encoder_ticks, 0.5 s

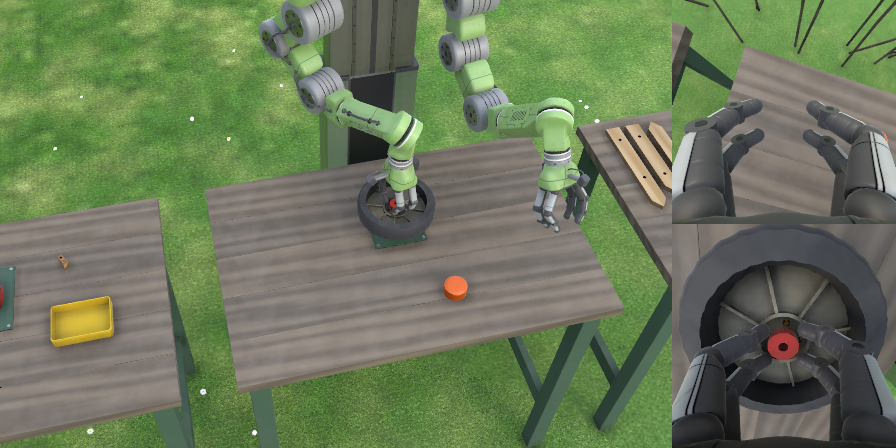R joints -27 -44 87 67 123 144 -43, 369 -48 89, 0 0 -100, -97 -24 0, 28, tips 18 -22 147, 18 22 147, -18 22 147, -18 -22 147. L joints 10 2 44 87 131 133 -133, 592 287 187, 46 8 -88, 27 -96 5, 45, tips 18 30 146, 18 -30 146, -18 -30 146, -18 30 147. Torso joints 749. Base. Camera 1602 -488 1593, -62 14 -77, 23 97 0
1735,1551,3042,2810,3450,3682,1555,28,18,-22,147,18,22,147,-18,22,147,-18,-22,147,2160,2073,2550,3036,3540,3560,539,45,18,30,146,18,-30,146,-18,-30,146,-18,30,147,749,0,0,2048

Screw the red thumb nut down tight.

1739,1543,3053,2801,3466,3666,836,16,18,-15,147,18,17,147,-18,16,147,-18,-16,147,2160,2067,2562,3028,3543,3556,542,45,18,31,146,18,-30,146,-18,-30,146,-18,30,146,749,0,0,2048
